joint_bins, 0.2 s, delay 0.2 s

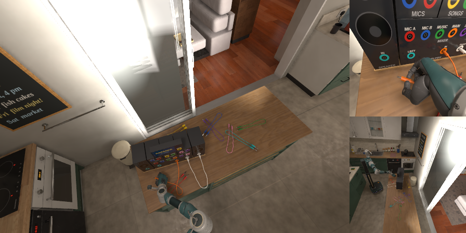R joints 34 92 -63 100 -152 38 -47, 501 -541 900, 53 18 -83, 33 -94 0, 1, tips 18 35 106, 19 56 108, 6 45 63, -10 43 56, -22 42 51. Torso joints 708. Base. Camera 88 -542 2213, 41 -35 -84, -79 -59 -14

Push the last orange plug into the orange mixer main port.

131 131 132 131 136 153 141 0 128 128 128 128 128 128 128 128 128 128 128 128 128 128 128 128 128 128 128
